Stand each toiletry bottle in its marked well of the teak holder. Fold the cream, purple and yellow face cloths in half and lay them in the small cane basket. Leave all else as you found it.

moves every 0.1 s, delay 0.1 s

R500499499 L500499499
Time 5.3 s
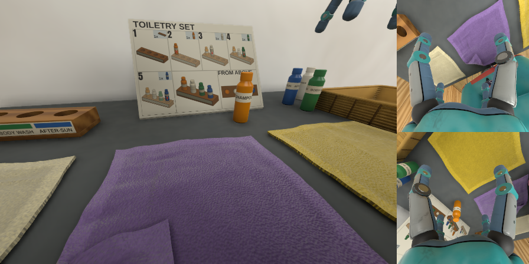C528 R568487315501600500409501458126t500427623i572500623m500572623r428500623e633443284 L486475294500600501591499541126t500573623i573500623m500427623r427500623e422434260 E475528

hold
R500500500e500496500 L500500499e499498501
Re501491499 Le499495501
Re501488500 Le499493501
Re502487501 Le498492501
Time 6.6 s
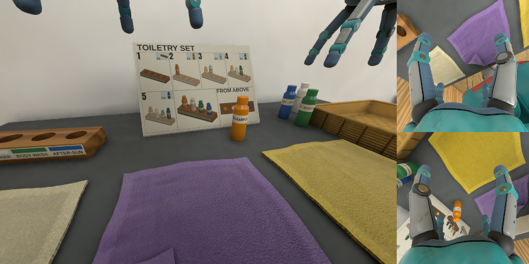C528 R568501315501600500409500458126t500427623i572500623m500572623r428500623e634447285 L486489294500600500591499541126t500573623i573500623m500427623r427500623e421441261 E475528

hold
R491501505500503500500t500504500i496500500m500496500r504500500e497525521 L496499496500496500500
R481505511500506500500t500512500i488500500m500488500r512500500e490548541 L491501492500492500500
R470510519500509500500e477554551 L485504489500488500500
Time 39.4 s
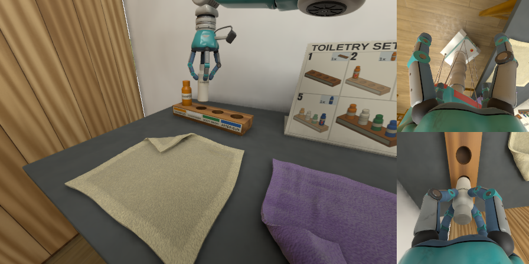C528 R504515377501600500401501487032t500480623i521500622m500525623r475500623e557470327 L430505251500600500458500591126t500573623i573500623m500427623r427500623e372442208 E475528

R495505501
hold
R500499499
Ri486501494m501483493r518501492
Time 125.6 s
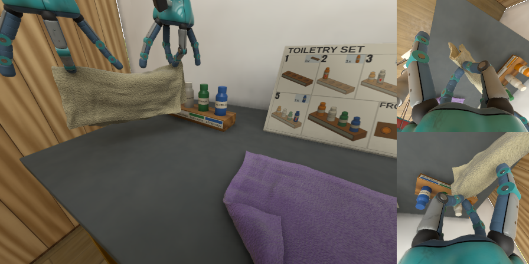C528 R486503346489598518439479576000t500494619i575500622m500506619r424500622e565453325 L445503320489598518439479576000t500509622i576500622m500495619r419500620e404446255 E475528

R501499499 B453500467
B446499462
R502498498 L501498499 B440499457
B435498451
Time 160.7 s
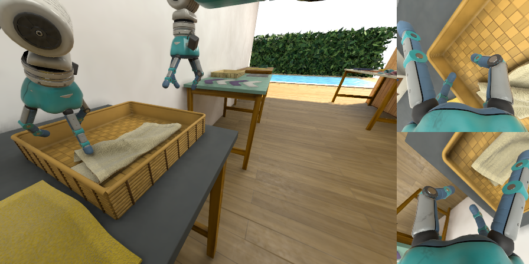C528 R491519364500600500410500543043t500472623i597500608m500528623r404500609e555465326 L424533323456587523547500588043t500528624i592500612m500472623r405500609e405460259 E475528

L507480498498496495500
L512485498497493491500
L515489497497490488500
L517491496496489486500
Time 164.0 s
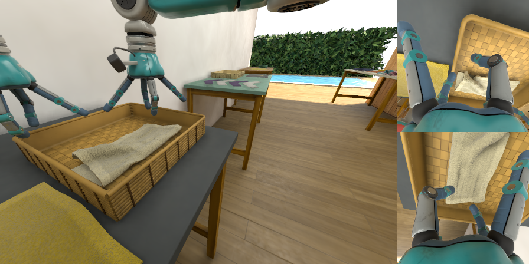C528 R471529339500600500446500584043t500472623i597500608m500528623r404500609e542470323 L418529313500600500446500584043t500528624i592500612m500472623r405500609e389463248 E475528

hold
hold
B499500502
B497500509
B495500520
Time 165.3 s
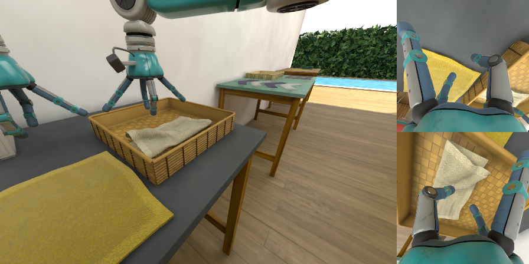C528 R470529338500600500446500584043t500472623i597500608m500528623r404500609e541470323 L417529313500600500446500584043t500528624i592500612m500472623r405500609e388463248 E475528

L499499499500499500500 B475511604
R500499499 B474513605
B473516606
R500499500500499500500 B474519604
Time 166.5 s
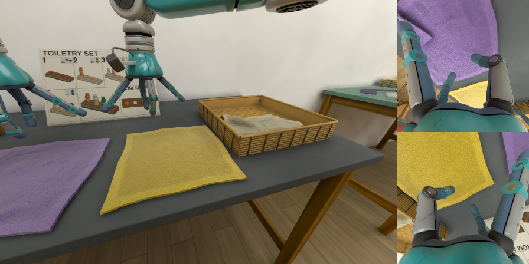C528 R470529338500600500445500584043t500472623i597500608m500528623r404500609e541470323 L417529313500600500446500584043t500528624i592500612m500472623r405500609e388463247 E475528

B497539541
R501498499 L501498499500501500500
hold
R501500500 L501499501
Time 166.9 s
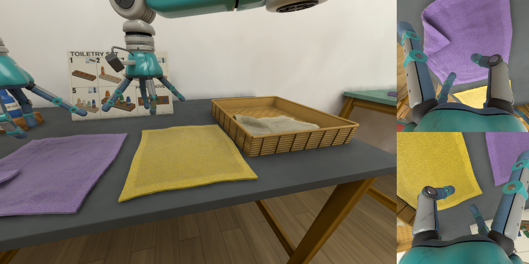C528 R470529338500600500446500584043t500472623i597500608m500528623r404500609e541470323 L417529313500600500446500584043t500528624i592500612m500472623r405500609e389463248 E475528

hold
R502498499
hold
hold
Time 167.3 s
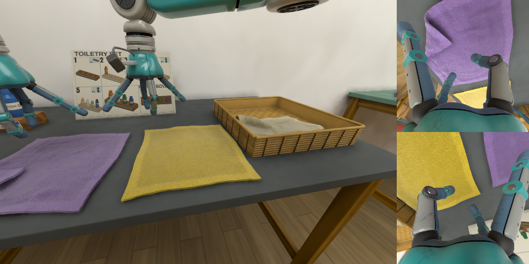C528 R470529338500600500446500584043t500472623i597500608m500528623r404500609e542470323 L417529313500600500446500584043t500528624i592500612m500472623r405500609e389463248 E475528

R501498499
hold
hold
R494501494500502500500 L493501499500502500500 B500500500
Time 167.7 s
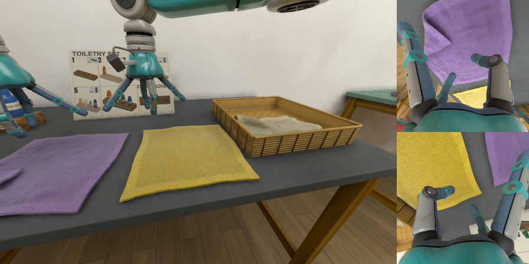C528 R470529338500600500446500584043t500472623i597500608m500528623r404500609e542470323 L417529313500600500446500584043t500528624i592500612m500472623r405500609e389463248 E475528

R487504488500505500500 L486504498500505500500
R478505476500508500500 L474505494500507500500
R477508478500512500500 L475507499500512500500
R473511476499513499500 L471510501500513500500
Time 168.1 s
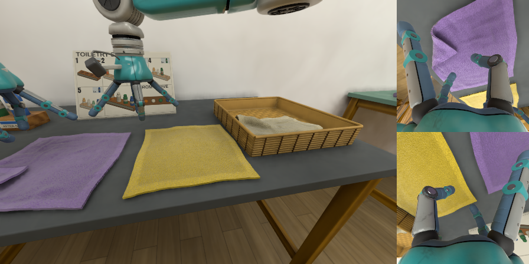C528 R463532331500600500456500590043t500472623i596500608m500528623r404500609e535472320 L409532313500600500457500590043t500528624i592500612m500472623r405500609e386465245 E475528

R468509470500513499500 L467509495500513500500
R466507469500511500500 L466508492500511500500
R470508475500509500500 L472508494500509500500
R478506483500507500500 L480505496500507500500
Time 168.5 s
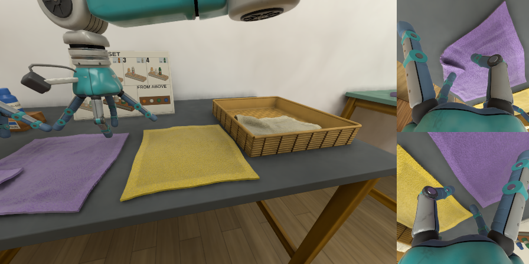C528 R449537319500600500472500596043t500472623i596500608m500528623r404500609e521475312 L395537311500600500472500596043t500528624i592500612m500472623r405500609e382468241 E475528

R486503488500505500500 L487502496500505500500
R494500493 L494500498
R498499497
L500499499
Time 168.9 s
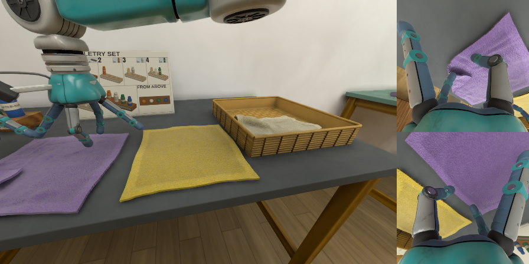C528 R445538316500600500477500597043t500472623i596500608m500528623r404500609e517476308 L391538310500600500477500597043t500528624i592500612m500472623r405500609e381469240 E475528

hold
hold
hold
hold
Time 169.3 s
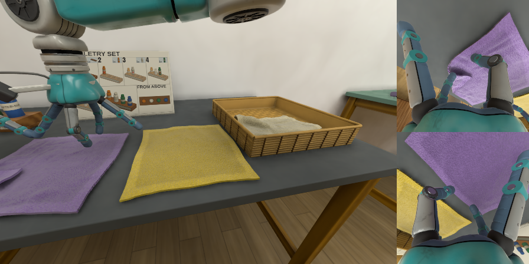C528 R445538316500600500477500597043t500472623i596500608m500528623r404500609e517476308 L391538310500600500477500597043t500528624i592500612m500472623r405500609e381469240 E475528

hold
L500499497500500504500
L500499496499500507500
L501499494498499508500
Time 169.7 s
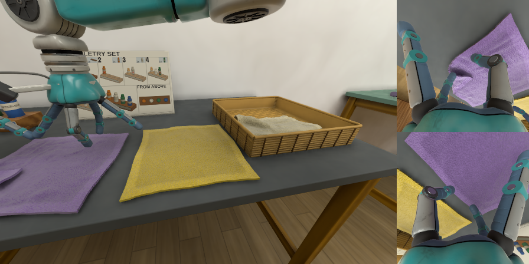C528 R445538316500600500477500597043t500472623i596500608m500528623r404500609e517476308 L391538309495600499477500597043t500528624i592500612m500472623r405500609e381468240 E475528

L501499493497499510500
L501500493497499511500
L501500493497499511500
L501500493498499510500
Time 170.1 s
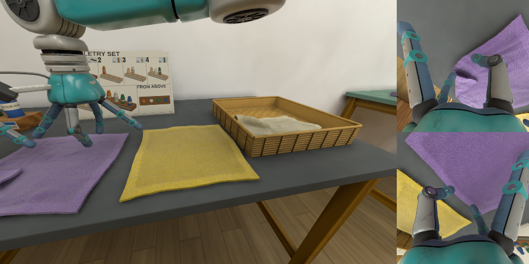C528 R445538316500600500477500597043t500472623i596500608m500528623r404500609e517476308 L391538306480598494475500597043t500528624i592500612m500472623r405500609e383466242 E475528

L501500493498499510500
L501500494497499510500
L501501496497499509500
L501505496498500506500
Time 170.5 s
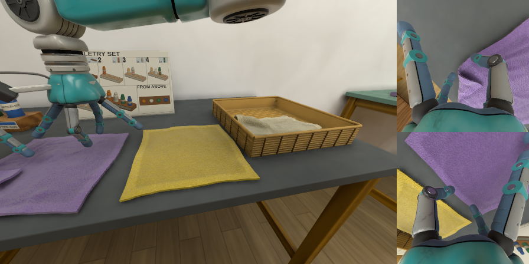C528 R445538316500600500477500597043t500472623i596500608m500528623r404500609e517476308 L391539304466594490473500596043t500528624i592500612m500472623r405500609e385465245 E475528

L501508496500500503500
L501511497
L500510499500500500500
L500506499
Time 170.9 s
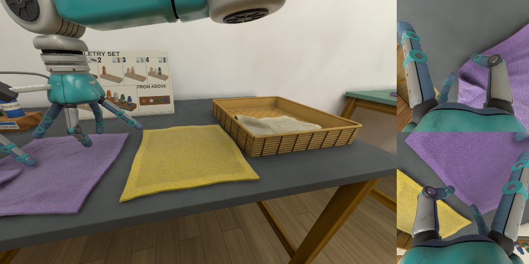C528 R445538316500600500477500597043t500472623i596500608m500528623r404500609e517476308 L391544303464593490473500596043t500528624i592500612m500472623r405500609e386467245 E475528

hold
hold
L501499499
L500499498r497500497
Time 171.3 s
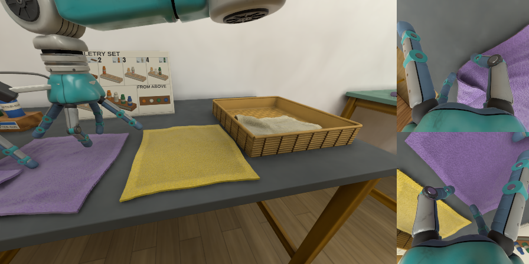C528 R445538316500600500477500597043t500472623i596500608m500528623r404500609e517476308 L391544303464593490473500596043t500528624i592500612m500472623r405500609e386468245 E475528

L497499491
L493499483r497500496
L490498477
L489498475
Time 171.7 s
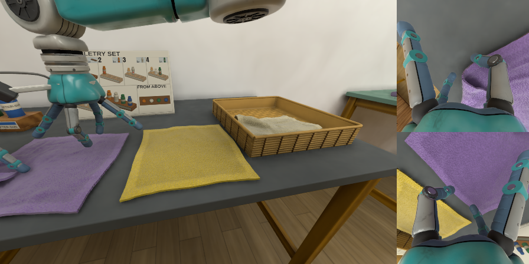C528 R445538316500600500477500597043t500472623i596500608m500528623r404500609e517476308 L388544297464593490473500596043t500528624i592500612m500472623r403500608e382466241 E475528

L489499476r497500497
L489499476r497500496
L489498475r497500496
L489498475r498500497e490492482
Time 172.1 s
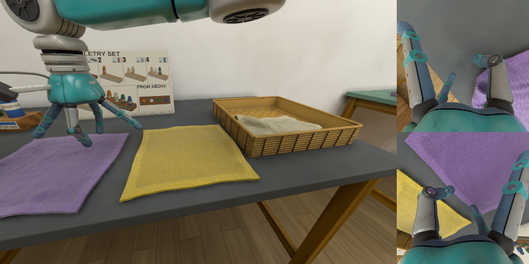C528 R445538316500600500477500597043t500472623i596500608m500528623r404500609e517476308 L383544287464593490473500596043t500528624i592500612m500472623r403500608e376464232 E475528

L489499475r498500497
L490497477r498500498
L491493479r498500498
L493486484
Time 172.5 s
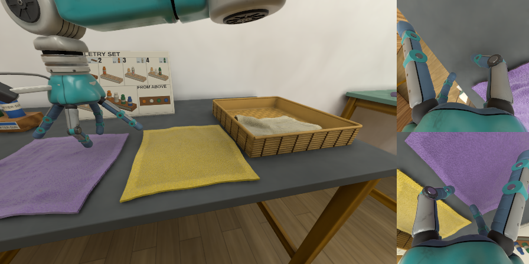C528 R445538316500600500477500597043t500472623i596500608m500528623r404500609e517476308 L378544277464593490473500596043t500528624i592500612m500472623r403500608e372461223 E475528

L498478494500500499500r499500499
L504474505500500497500i502500498
L513483521502500493500
L520495536503500489500r499500499
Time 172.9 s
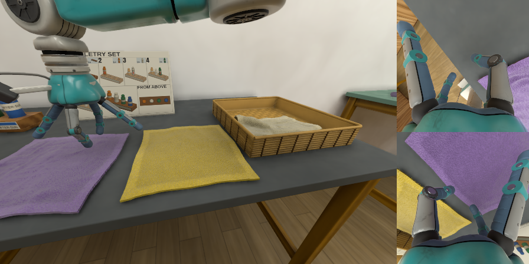C528 R445538316500600500477500597043t500472623i596500608m500528623r404500609e517476308 L380535280469595492474500596043t500528624i592500613m500472623r404500609e371458222 E475528

L524502543504500486500i502500498
L526503544504500486500
L525502542504500487500r499500499
L523502539504500488500
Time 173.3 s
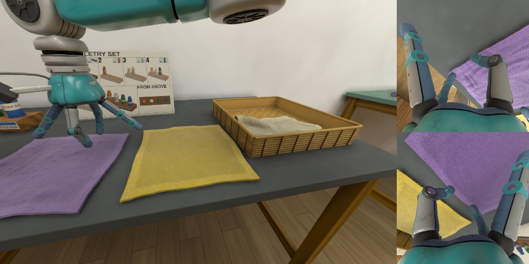C528 R445538316500600500477500597043t500472623i596500608m500528623r404500609e517476308 L390537296486599496474500596043t500528624i590500614m500472623r404500609e375462231 E475528

R501499498500499500500 L517502530503500490500
R502499498500497500500 L512501520502500493500
R502498498 L506500510502500497500
L503499503
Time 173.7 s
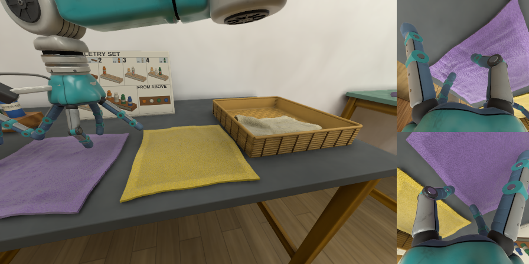C528 R445538316500600500474500597043t500472623i596500608m500528623r404500609e517476309 L397538308500600500474500596043t500528624i590500614m500472623r404500609e381467240 E475528

hold
L500498499
R500499499
hold
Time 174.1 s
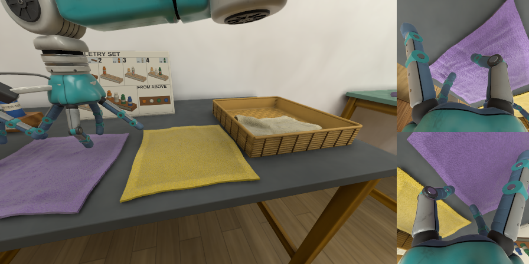C528 R445538316500600500474500597043t500472623i596500608m500528623r404500609e517476309 L397538309499600500474500596043t500528624i590500614m500472623r404500609e381467240 E475528

hold
hold
R501508499500499500500 L499506497500499500500
R501517499500498500500 L498514496
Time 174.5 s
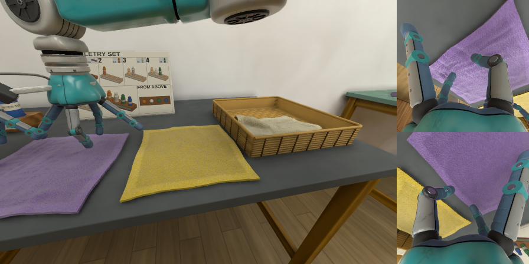C528 R445539316500600500473500596043t500472623i596500608m500528623r404500609e517477309 L397539308499600500473500596043t500528624i590500614m500472623r404500609e381468240 E475528

R501521499e499509498 L498518496500499500500
R501519499 L500518498
R501517499 L500516498500499500500
R500514499 L500513499e502504502
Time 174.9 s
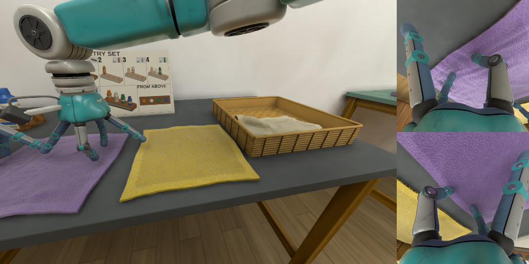C528 R445548316500600500472500596043t500472623i596500608m500528623r404500609e517481307 L396547307500600500472500596043t500528624i590500614m500472623r404500609e381472240 E475528

R500511499 L501512499
R501509500 L501509499
R501505500
Rt500501500m500499500
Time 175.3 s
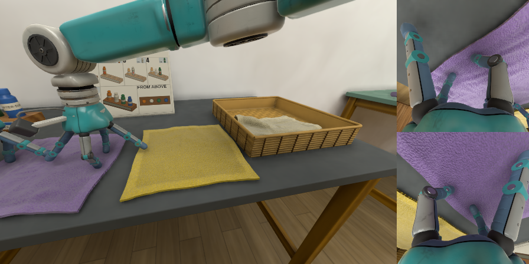C528 R445551316500600500472500596043t500471623i596500608m500528622r404500609e516483307 L396550308499600501471499596043t500528623i590500614m500471623r404500609e381473241 E475528

Rt500506498i499500501m500491498r501500501
Rt500513495i496500503m500483494r504500503 Lm500501500
Rt500520492i494500505m500473488r505500504 Lt500496500i506500494m500504500r499500499
R501502498t500526485m500463476r505500504 Lt500495500m500505500
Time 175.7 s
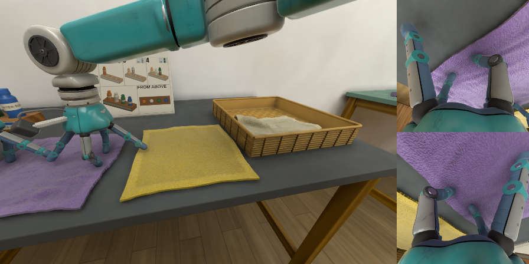C528 R445552316500600500472500596022t500481619i593500611m500516618r407500611e516484307 L396550308499600501471499596043t500528623i590500614m500471623r404500609e381473241 E475528

R500499499t500524485i495500504m500468477r505500504 L501502498
Rt500517489i495500504m500479485r505500504 Lt500493498i505500496m500510497r500500499
Rt500517490i494500504r506500504 L501503498t500480490i502500498m500529486r502500501
Rt500519488i494500504m500478483r506500504 Lt500469481i499500501m500541472r504500503
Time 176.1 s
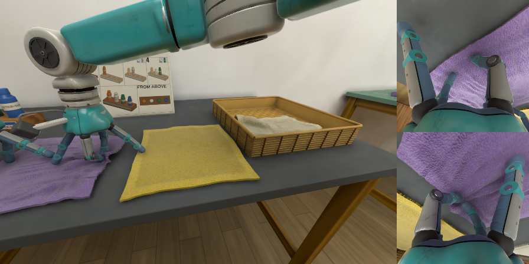C528 R445552316500600500472500596002t500489617i588500615m500505614r412500615e516484307 L396550308499600501471499596036t500525623i593500611m500475623r406500610e381473240 E475528

Rt500522486m500475481r506500504 Lt500470480i495500504m500537471r505500504
Rt500524484i495500503m500474479r506500503 Lt500483489i495500504m500522484r504500503
Rt500525483m500473477 Li495500504r503500502
Rt500527481m500471475r503500502 Lt500483489i495500504m500523483
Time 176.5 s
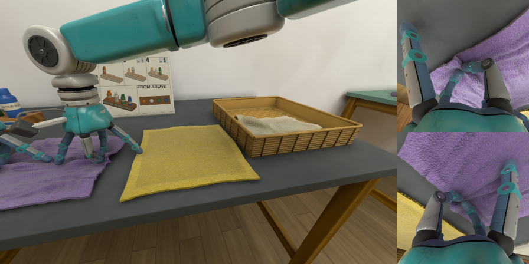C528 R445552316500600500472500596001t500490620i582500619m500505616r419500619e516483307 L396551307500600500472500596000t500509617i589500615m500495614r414500617e381473241 E475528

Rt500527480i498500501m500470473r505500502 Lt500478485m500526480
Rt500527479i498500501m500469472 Lt500476484m500526479r499500500
Rt500528478m500468470r502500501 Lt500475483m500528477
Rt500528477i498500501m500468469r502500501 Lt500474481m500529474
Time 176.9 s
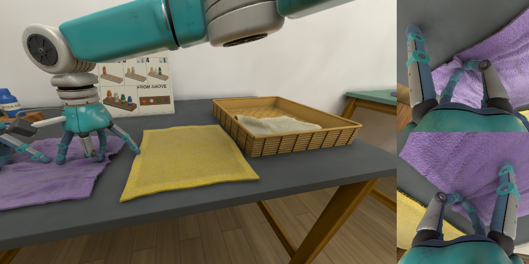C528 R445551316500600500472500596001t500491622i580500620m500505619r423500621e516483307 L396551308500600500472500596000t500508620i586500617m500495617r416500618e381473241 E475528

Rm500468468r502500501 Lt500473479m500531472
Lt500473478m500532470r502500501
Ri499500500
R501502500 L500500499t500473477r503500501
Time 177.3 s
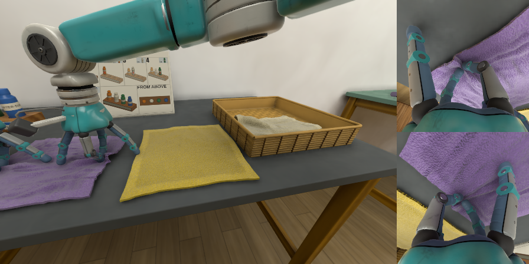C528 R445551316500600500472500596000t500491621i578500621m500505619r424500621e516483307 L396550308500600500472500596000t500507621i585500617m500494619r417500619e381473241 E475528

R501495500i498500501 L500495499m500533468r503500501
R500487500i497500501 L500488499r503500502
R500480500 L501482500r505500502
R500475499 L502477500
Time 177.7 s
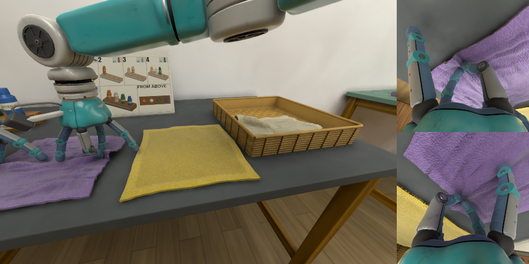C528 R445547316500600500472500596001t500491621i575500622m500505619r424500622e517481308 L396546307500600500472500596000t500507621i585500617m500494619r420500620e381471240 E475528

R500468499 L501470500r502500501
R500462499 L500463499r502500501
R501456499500499500500 L500456499
R501454500e504473502 L502454500
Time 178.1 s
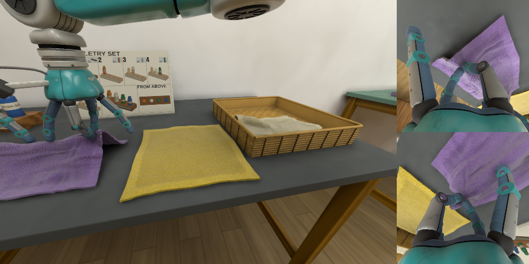C528 R445531316500600500472500596000t500491621i575500622m500505619r424500622e518472309 L396531307500600500472500596000t500507621i585500617m500494619r424500622e380463238 E475528

R504454504e506472503 L505454504
R509456510501499501500 L510457509500499500500e509480506
R516465522503494502500e518483512 L517464513503494501500
R521475533506488503500e523488515 L526472515506489503500
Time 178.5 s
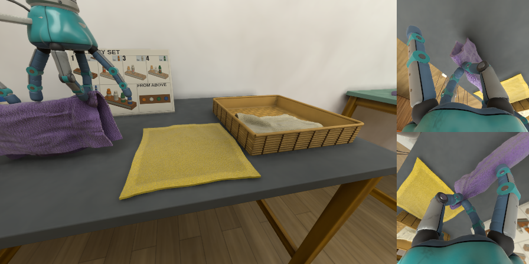C528 R449513321498600502468497595000t500491621i575500622m500505619r424500622e522461312 L401513311499600502468498595000t500507621i585500617m500494619r425500622e383454240 E475528

R526488540506487502500 L531486517506487503500
R526489543506487503500 L532489522506487503500
R527492543506487503500 L533490523506487503500
R527492542507488503500 L535490522506487503500
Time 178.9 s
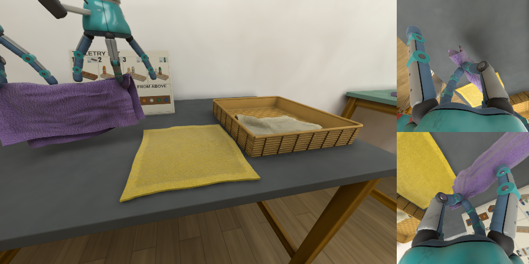C528 R459509339494599510450488586000t500492621i575500622m500505619r424500622e534459319 L414508320493599510451488586000t500507621i585500617m500494619r425500622e391451247 E475528

R526491542507488503500 L535491522507487503500
R525490542507487503500 L535492523507488503500
R524491539506488503500 L534492522506488502500
R522492534506490502500 L531493519505489502500
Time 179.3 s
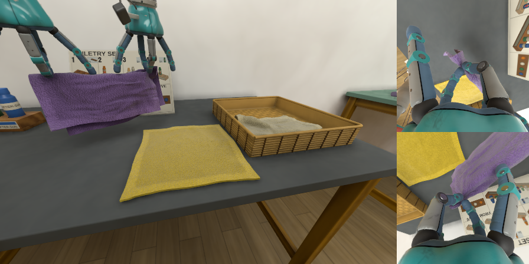C528 R470506358487598517436479574000t500492621i575500622m500505619r424500622e545459323 L429505330487598517436479574000t500507621i585500617m500495619r425500622e404449256 E475528

R516493526505492502500 L523495514504492502500
R510495517503494501500e508496501 L515496509503495501500
R505497508e503496500 L507497505502497501500
Re500499500 L502498501
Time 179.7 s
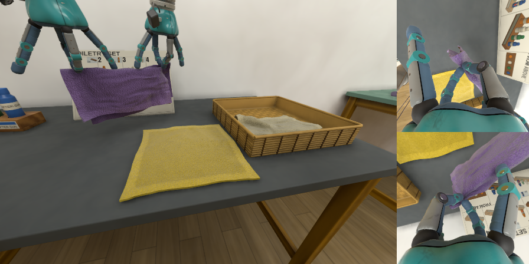C528 R475504366484597520430474567000t500492621i575500622m500505619r424500622e549459324 L436504335484597520430475567000t500507621i585500617m500495619r425500622e411449260 E475528

R500498499
hold
hold
hold
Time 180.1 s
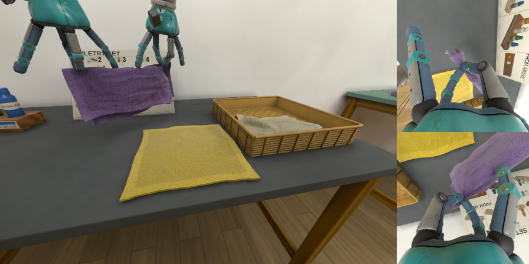C528 R475504366484597520430475567000t500492621i575500622m500505619r424500622e549458324 L436504335483597520430474567000t500507621i585500617m500495619r425500622e412449260 E475528

hold
B501500498
B503500490
B506500477
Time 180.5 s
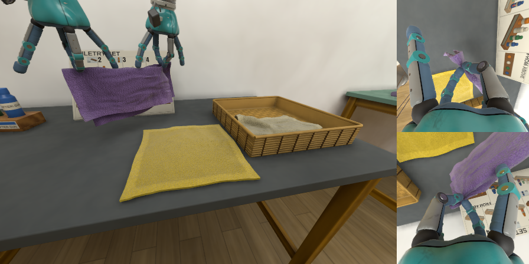C528 R474504366484597520430475567000t500492621i575500622m500505619r424500622e549458324 L436504335483597520430474567000t500507621i585500617m500495619r425500622e412449260 E475528

R502499500 L502499500 B509499464
R503499500 B512498454
B514496447
L500499501 B516494441
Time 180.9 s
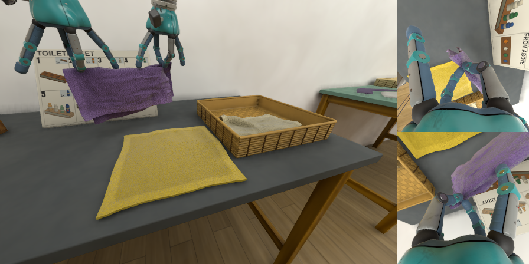C528 R475504367484597520430474567000t500492621i575500622m500505619r424500622e549458325 L437504336483597520430474567000t500507621i585500617m500495619r425500622e412449261 E475528

L501499500 B519491439
B520488443
B520486447
R500498499 B520483448
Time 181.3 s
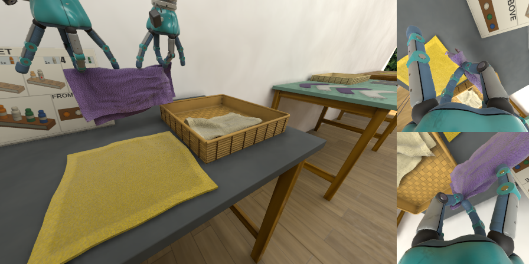C528 R475504367484597520430475567000t500492621i575500622m500505619r424500622e547458325 L437504336483597520430474567000t500507621i585500617m500495619r425500622e412449257 E475528

B519480452
B518478456
R500499500 B517475463
L500498499 B516473472
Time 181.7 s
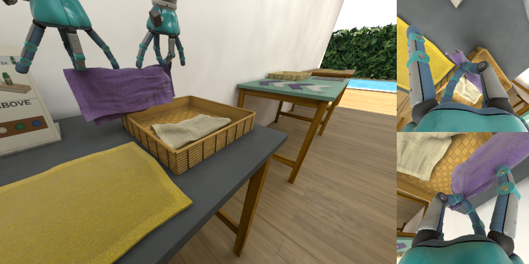C528 R475504367484597520430475567000t500492621i575500622m500505619r424500622e549458325 L437504336483597520430474567000t500507621i585500617m500495619r425500622e412449261 E475528

B515471481
B513469492
B509468504
R499498497 L499498497
